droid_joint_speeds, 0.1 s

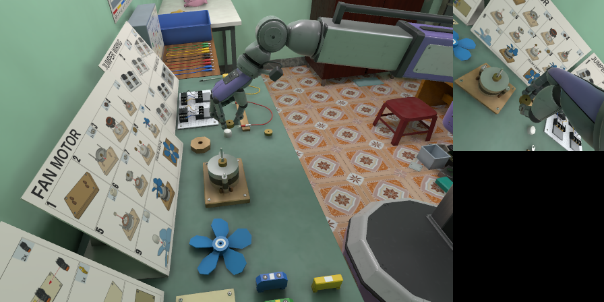R joints 8 99 161 9 -64 -15, 785 -57 135, -1 0 -100, 99 10 -1, 17, tips 15 31 122, 24 63 123, 6 62 123, -8 29 64, -17 31 56. Torso joints 532. Base. Camera 816 528 538, -2 -76 -65, -99 9 -7

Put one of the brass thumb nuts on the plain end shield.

[-0.24, 0.02, 0.082, -0.26, 0.01, 0.53, 0.97, 0.000, 0.000, 0.000, 0.000, 0.000, 0.000, 0.000, 0.000, 0.000, 0.000, 0.000, 0.000, 0.000, 0.000, 0.000, 0.000, 0.000, 0.000, 0.00]
